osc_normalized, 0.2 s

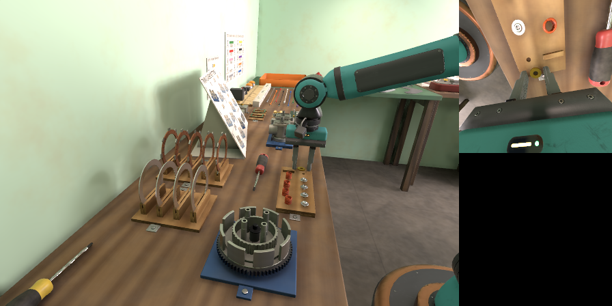R 586 -25 17, 0 0 -100, 99 13 0, 31. Camera 532 744 371, 32 -86 -39, -93 -36 1

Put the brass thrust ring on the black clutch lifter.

[-0.002, 0.000, -0.002, 0.000, 0.004, 0.000, 0.99]
